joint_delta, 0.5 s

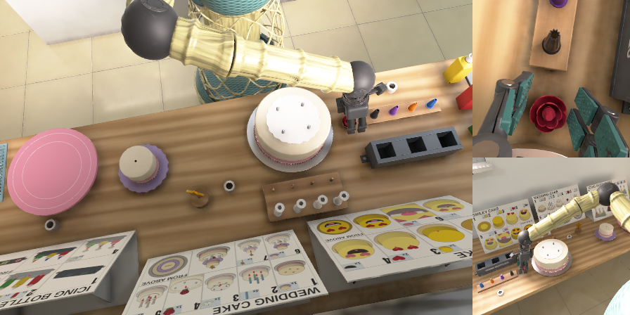R joints 107 11 65 96 -75 -52 0, 713 199 33, 6 26 -96, 98 -21 1, 56. Torso joints 545. Base. Camera 1046 -216 915, -33 3 -94, 25 97 -6

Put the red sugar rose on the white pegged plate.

R500500500499500500499475 B500500500
